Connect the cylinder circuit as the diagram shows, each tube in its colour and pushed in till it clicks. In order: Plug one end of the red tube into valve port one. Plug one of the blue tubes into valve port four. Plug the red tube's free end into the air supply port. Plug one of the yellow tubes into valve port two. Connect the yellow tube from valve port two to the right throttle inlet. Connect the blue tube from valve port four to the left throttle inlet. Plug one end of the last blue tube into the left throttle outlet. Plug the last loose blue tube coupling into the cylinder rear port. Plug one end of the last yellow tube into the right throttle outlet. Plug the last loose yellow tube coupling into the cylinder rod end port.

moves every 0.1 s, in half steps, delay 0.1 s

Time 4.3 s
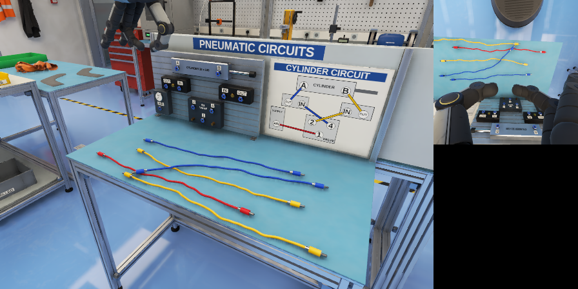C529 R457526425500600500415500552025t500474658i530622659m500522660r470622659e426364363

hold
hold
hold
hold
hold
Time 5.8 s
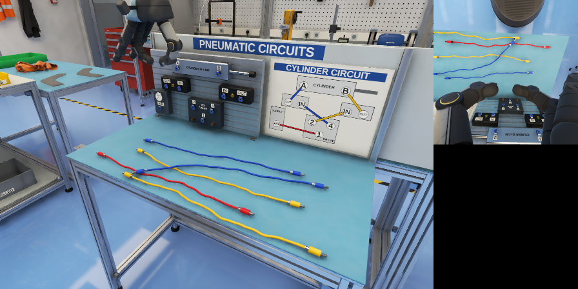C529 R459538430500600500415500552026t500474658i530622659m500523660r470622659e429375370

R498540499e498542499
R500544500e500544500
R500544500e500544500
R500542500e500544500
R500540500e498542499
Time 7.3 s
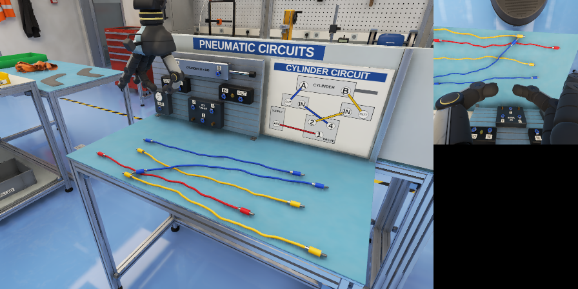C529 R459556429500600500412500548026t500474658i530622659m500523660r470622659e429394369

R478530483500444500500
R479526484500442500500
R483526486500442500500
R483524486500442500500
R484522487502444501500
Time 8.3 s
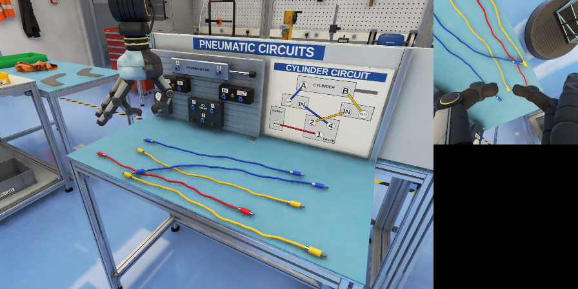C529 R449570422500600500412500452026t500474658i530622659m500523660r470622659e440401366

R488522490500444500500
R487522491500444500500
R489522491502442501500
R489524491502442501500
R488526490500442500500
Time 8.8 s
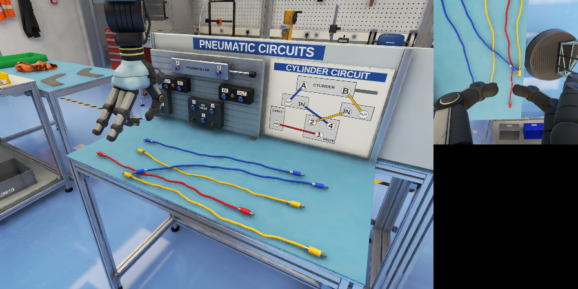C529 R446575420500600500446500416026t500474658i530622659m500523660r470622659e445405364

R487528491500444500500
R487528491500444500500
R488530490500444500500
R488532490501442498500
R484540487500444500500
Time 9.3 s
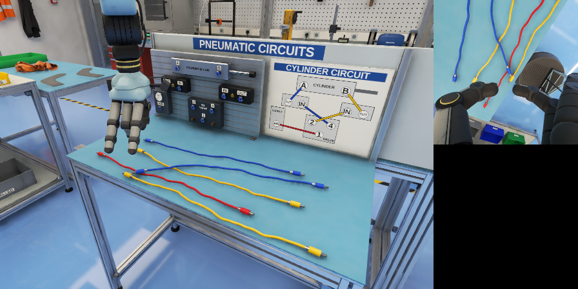C529 R443583417500600500495500400026t500474658i530622659m500523660r470622659e451411365

R481542485500450500500
R488530490500468500500
hold
hold
R501498498
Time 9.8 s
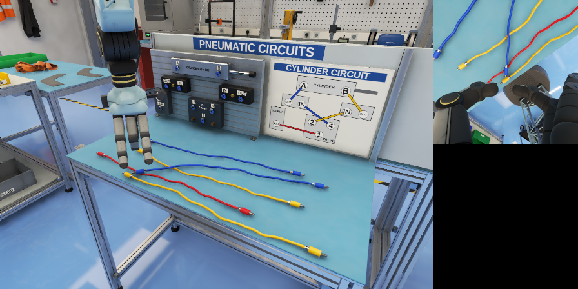C529 R440590415500600500529500404026t500474658i530622659m500523660r470622659e455417369

hold
R500516500
R503544499501502503500
R504572501498504506500
R506584499498504506500e545578530
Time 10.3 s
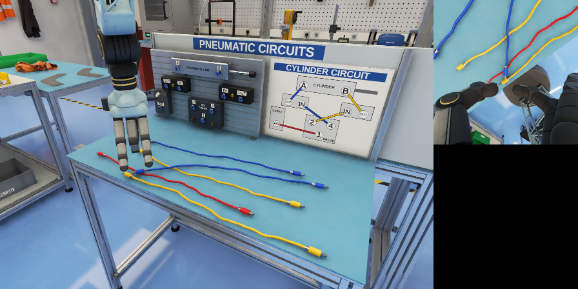C529 R440594415500600500528500404026t500474658i530622659m500523660r470622659e456419371

R504582501499504504500e539576532
R501570498499502502500
R500556500
R500542500
R502526501
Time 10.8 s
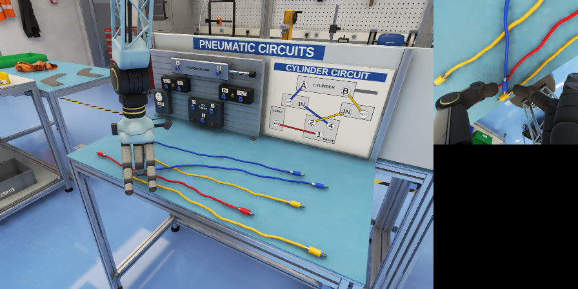C529 R441613415496600498526500403026t500474658i530622659m500523660r470622659e464436379

R500512500
hold
hold
hold
Rt500502500i500502498m500499500r500502498
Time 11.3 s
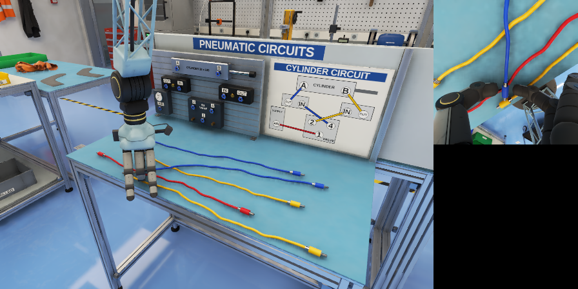C529 R441616415496600499526500403026t500474658i530622659m500523660r470622659e465439381

Rt500505500m500495500
Rt500505500
Rt500504500i500503497r500503497
Rt500503500m500495500
Rt500503500
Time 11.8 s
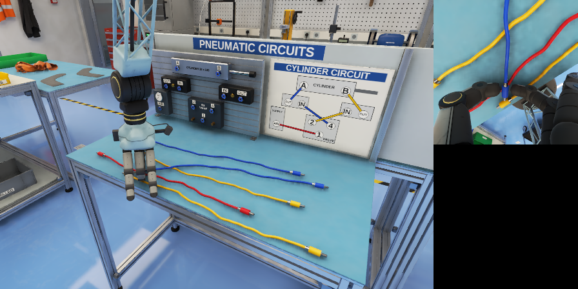C529 R441616415496600499526500403017t500478658i530621660m500519660r470621660e465439381

Rt500503500m500495500
Rt500504500m500495500
Rt500501500m500500501
Rt500508495i500502498m500487492r500502498
Rt500517489i500499501m500473481r500499501
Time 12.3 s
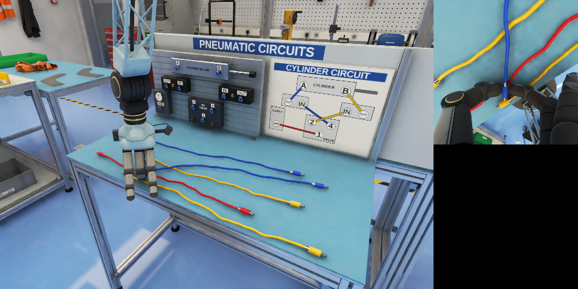C529 R441616415496600499526500403010t500481659i530621660m500515661r470621660e465439381

Rt500523483i500495504m500465470r500495504
Rt500522485i500493506m500466473r500493506
Rt500523486i500492506m500465473r500492506
Ri500493505r500493505
Rt500522486i500495504r500495503
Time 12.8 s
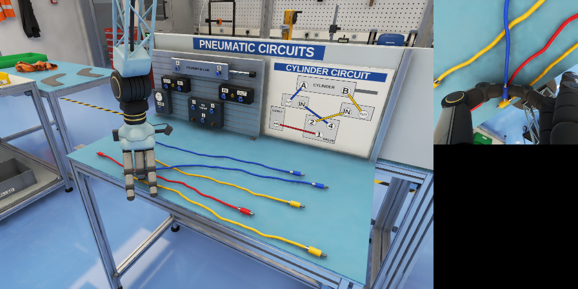C529 R441616415496600499526500403005t500484656i530614666m500512658r470614666e465439381

R500500500i500496503
hold
hold
hold
R500498500
R499484502
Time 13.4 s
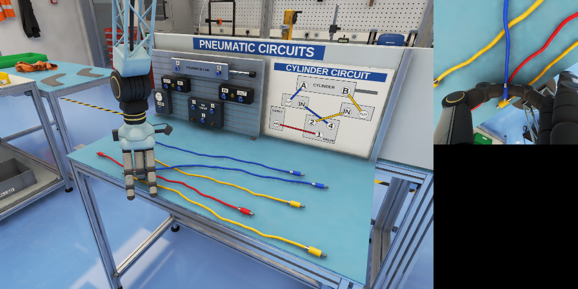C529 R441616415496600498526499403005t500484656i530612668m500513659r470603674e465439381

R499468504502502501500
R498464518502518501500
R496474531500538500500e493484496
R496490543500550500500e493498510
R494504542500554500500e492508523
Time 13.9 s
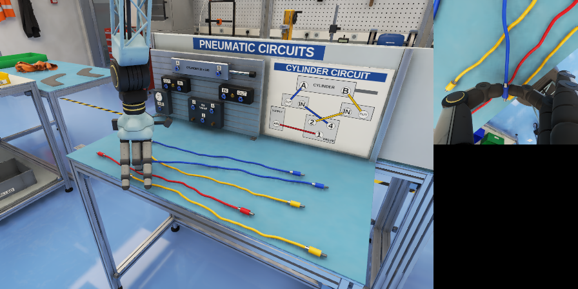C529 R441610419496600500509500400005t500484656i530609670m500513659r470603674e463434380

R494520534500548500500e491516535
R497530527500538500500e495524537
R499532516500522500500e496526531
R501528506t500521487i500499501m500464472r500505497e499522523
R500518500e497510515
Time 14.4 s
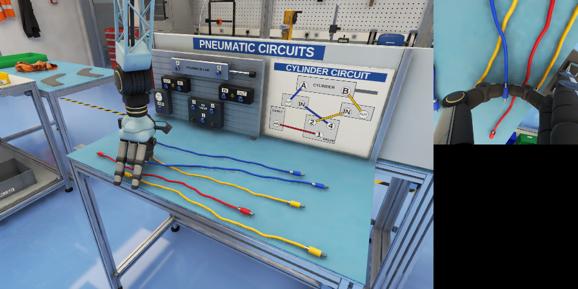C529 R440615426496600501476500403005t500484656i530609670m500513659r470603674e461439387

Re498504506
Rt500523485
hold
hold
R500500500502500501500t500520487i500501499m500467476r500502498
Rt500509494i500506495m500482488r500509494
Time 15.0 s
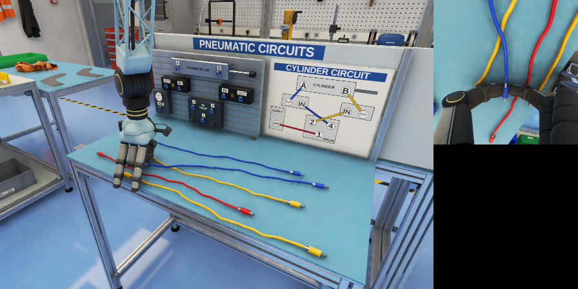C529 R440617426496600500476500403005t500484656i530610669m500513659r470607671e461440388

R502500501t500495501i500512491m500503499r500510493
Rt500490502m500510501r500519485
Rt500490502i500510492m500512501r500514489
Rt500491501m500511501
Rt500496501m500504501r500503497
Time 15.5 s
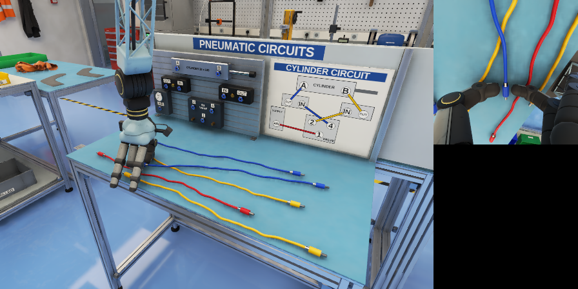C529 R440617426496600501476500403023t500476658i530623659m500522660r470623659e462440388

Rt500499500r500502498
Rt500501500
Rm500499500r500504497
Rm500499500
Rr500502498
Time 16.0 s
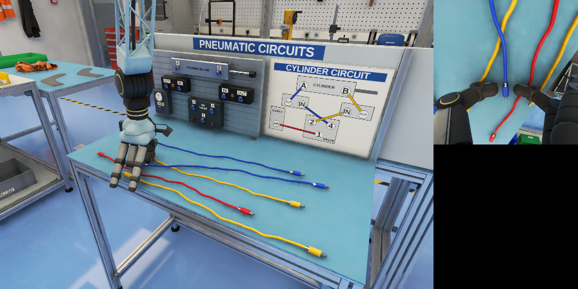C529 R440617426496600501476500403027t500474658i530624657m500524660r470624658e462440388

R500488500m500499500
R500468500
R493442503
R484422506500502500500
R460416517498506499500
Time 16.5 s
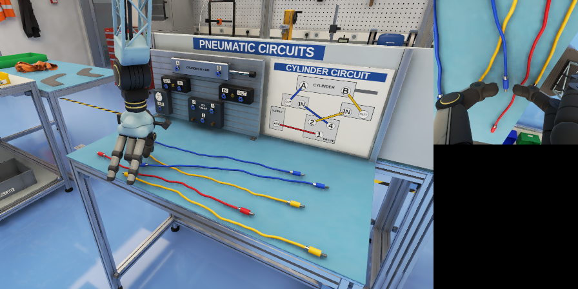C529 R439609426496600501476500403026t500474658i530624657m500523660r470625657e460435385

R428422530498514499500
R401438542499520497500
R387456548498526496500e416454567
R387472545498526496500
R393482543497524498500
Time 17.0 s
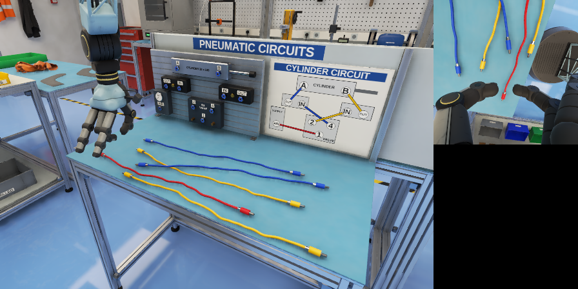C529 R418593435499600501461500408026t500474658i530624657m500523660r470625657e444419391

R405488539498518499500
R419492533498512499500
R444494523500506500500
R473496511
R493498503
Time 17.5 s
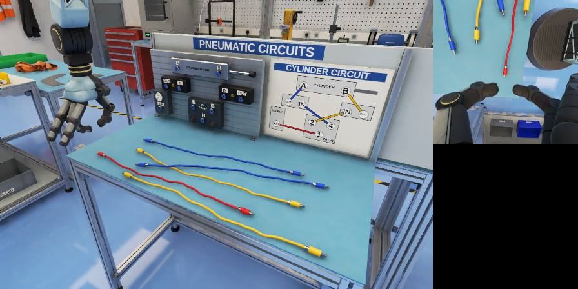C529 R399590444500600500450500413026t500474658i530624657m500523660r470625657e428416405

R501500498
hold
R501506498
R504532498
R507564497501500503500e508546539
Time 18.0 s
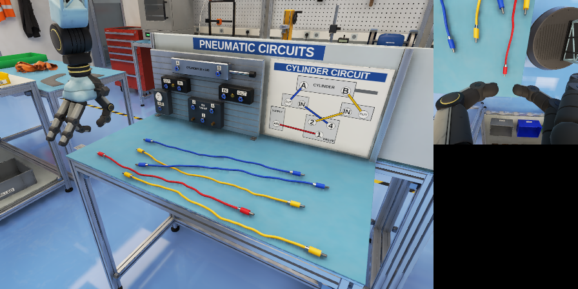C529 R399591443500600500450500413026t500474658i530624657m500523660r470625657e428417405

R507586497503498507500e509564552
R509592497e506570554
R505582496502498504500e500566550
R501572498e505562539
R502552501e511548527
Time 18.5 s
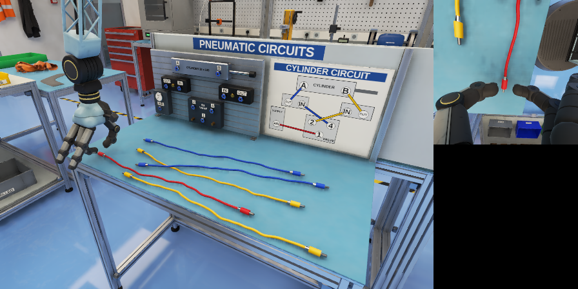C529 R400612443496600501451499413026t500474658i530624657m500523660r470625657e429432417

R501538498e513540516
R500520500e510520507
R500510500e506512502
Re503510502
Rt500500502m500501502
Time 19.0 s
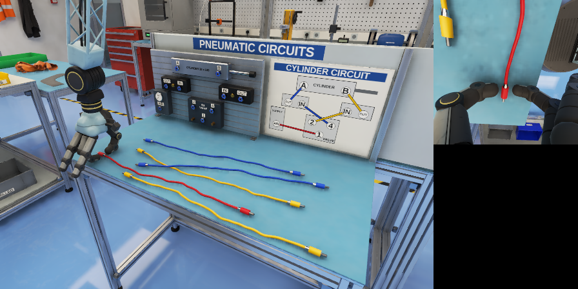C529 R400617443496600502451500413025t500475656i530624657m500523659r470625657e431439420

Rt500501501m500498500r500499501
Rt500508498i500497502m500487495r500494505
Rt500516493i500494505m500474486r500493506
Rt500523488i500492507m500466477r500493506
R499504497500498500500t500520490i500492506m500473483r500492506
Rt500519491i500492506m500472482r500492506
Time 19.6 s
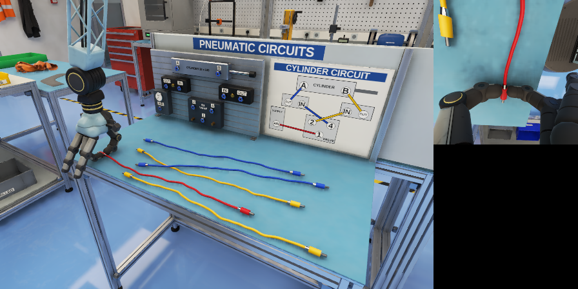C529 R400618443496600502451500413006t500482653i530620661m500512654r470619662e432440420

Rt500519491i500492506m500471481r500492506
Ri500492505m500471479r500492505
Ri500492505r500492505
hold
Ri500494503m500470478r500493504
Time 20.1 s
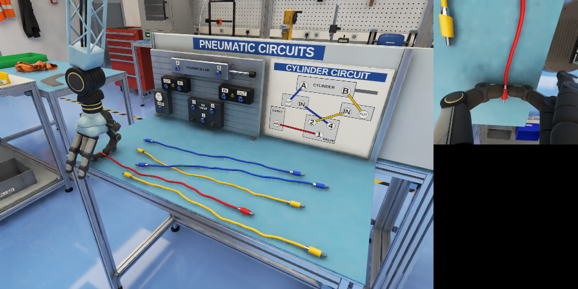C529 R400618443496600502452500412005t500484654i530607671m500512656r470607671e432439420

R500492500i500494503
R502470501
R517450506500508500500i500494503m500470476r500497501
R539438514502518501500
R564442523501532503500t500518489i500496502r500497501
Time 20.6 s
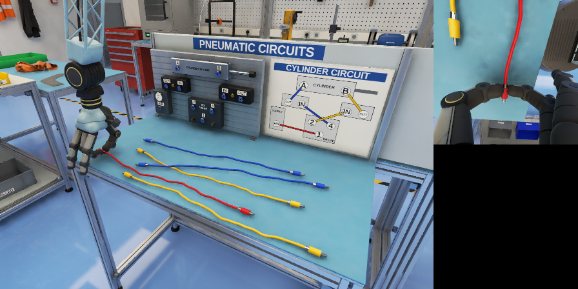C529 R401613444497600502451500413005t500484655i530599674m500512657r470600674e429434419

R585454534501546503500i500497501r500496502
R597470537501556503500
R595484538502562501500
R588492534502562501500
R584494533502562501500
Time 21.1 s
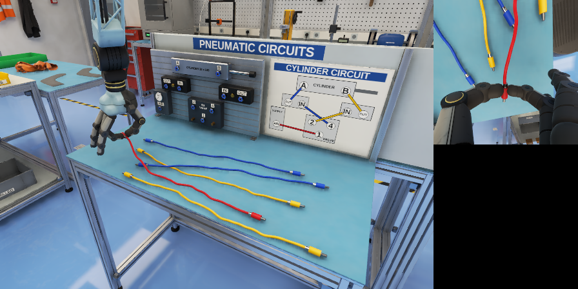C529 R422603451496600505420500440005t500484655i530594676m500512657r470595676e442429404

R582496532503562499500
R580498531503562499500
R577498531503562499500
R582500532503562499500
R589500536503562499500m500469474
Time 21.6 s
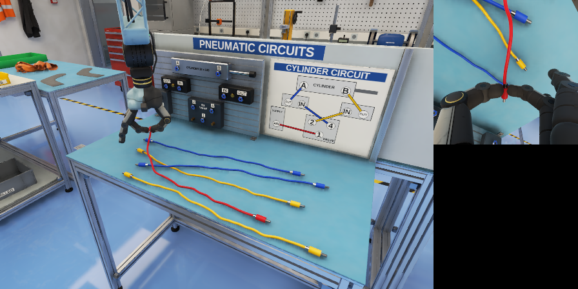C529 R442602459499600508400500490005t500484655i530594676m500512657r470595677e447431400

R594504542503562499500
R603506548504556498500e520534506
R601514554502546497500
R589520561501532498500
R565530564501516498500
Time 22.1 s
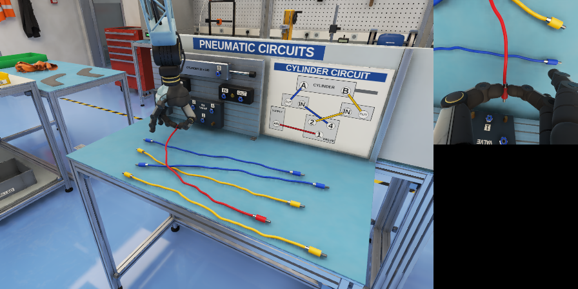C529 R466603470504600509408500540005t500484655i530594676m500512657r470595677e452438401

R545532563
R532522554
R521510540
R510502521
hold
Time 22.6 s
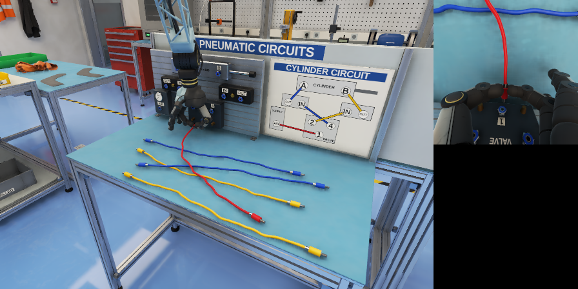C529 R479609484505600509411500546005t500484655i530594676m500512657r470595677e456453405

hold
R500498500
hold
Rt500517490m500469473
R503498502
R508492505
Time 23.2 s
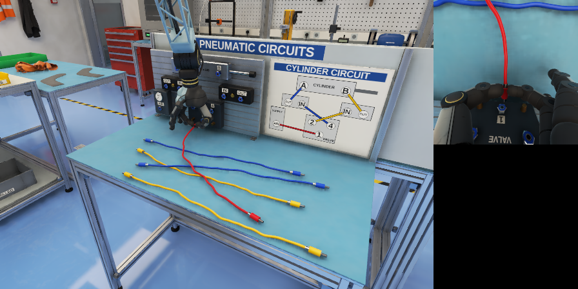C529 R479609485505599509411500546005t500484655i530594676m500512657r470595677e455453406

R512488510
R510492511
R506500509
R505504508
R505504508
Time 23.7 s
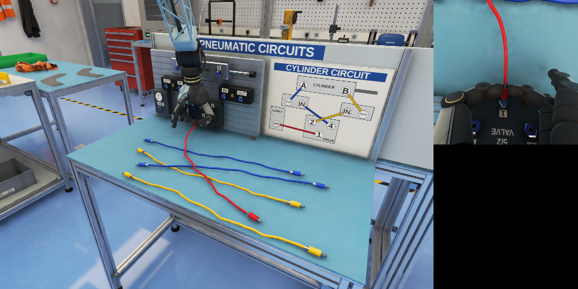C529 R481607487505599509411500546005t500484655i530594676m500512657r470595677e456454406

R503504507
R505504508
R507500512
R509498515
R509498515
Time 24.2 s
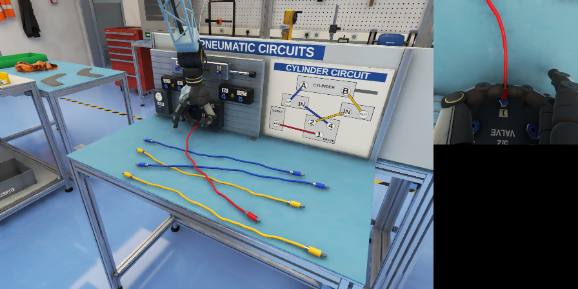C529 R482608489505599509411500546005t500484655i530594676m500512657r470595677e456456406

hold
R504496505
R502496501
hold
hold
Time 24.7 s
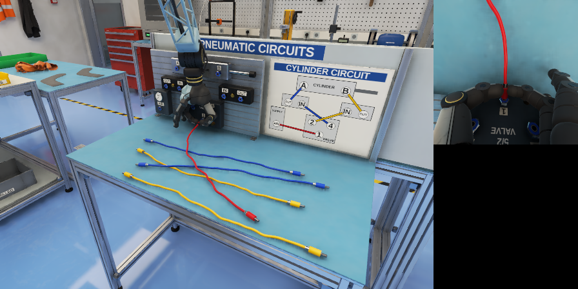C529 R482608490505599509411500546005t500484655i530594676m500512657r470595677e456456407

R500498500t500515493m500472477
Rt500506497m500487491
Rt500499500m500499500
Rm500501500
hold
R498502499t500499500m500501500
